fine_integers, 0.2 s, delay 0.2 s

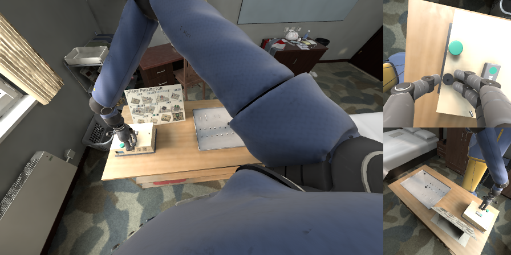R 660 132 922, 0 0 -100, 98 -21 0, 28, tips 0 -26 176, 15 24 178, -15 24 178. Base. Head -26 53. Camera 125 -34 1645, 54 -26 -80, -43 -90 0
66003,13229,92161,24465,19703,59,2803,0,-2632,17650,1517,2425,17807,-1517,2418,17819,0,0,0,-4455,9200

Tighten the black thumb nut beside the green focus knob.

65932,13209,92044,24488,19693,59,1338,0,-1939,17655,1517,1777,17808,-1517,1772,17822,3,3,-1,-4453,9200
